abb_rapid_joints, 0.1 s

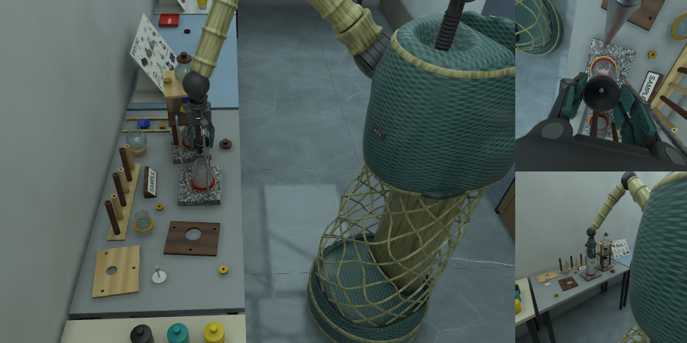R joints 142 29 3 115 -48 -34 -43, 649 -373 981, -1 0 -100, 93 -37 -1, 54. Torso joints 716. Base. Camera 993 786 1972, -32 -65 -69, -91 42 2
MoveAbsJ [141.7,29.4,2.9,114.6,-47.7,-34.2,-42.6], vmax, fine, tool0;
g_MoveTo 54.3;
Set_torso [716.0];
Set_base [0.0,0.0,0.0];

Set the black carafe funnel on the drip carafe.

MoveAbsJ [136.8,28.3,2.5,113.4,-49.0,-29.7,-41.5], vmax, fine, tool0;
g_MoveTo 43.3;
Set_torso [714.9];
